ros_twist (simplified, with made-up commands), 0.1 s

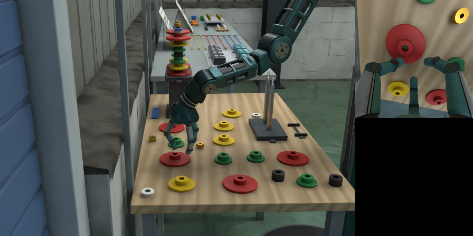R 504 229 66, -1 1 -100, -100 -4 1, 51, tips 0 -34 152, 29 17 152, -29 17 152. Base. Camera 241 1505 650, 21 -92 -35, -98 -22 -1

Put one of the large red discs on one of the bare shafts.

twist: {linear: {x: 0.000, y: 0.000, z: 0.000}, angular: {x: 0.00, y: 0.00, z: 0.00}}
gripper: {position: 0.051}
thumb: {thumb_x: 0.000, thumb_y: 0.000, thumb_z: 0.000}
index: {index_x: 0.000, index_y: 0.000, index_z: 0.000}
middle: {middle_x: 0.000, middle_y: 0.000, middle_z: 0.000}
cmd_vel: {linear: {x: 0.093, y: 0.000}, angular: {z: -0.12}}
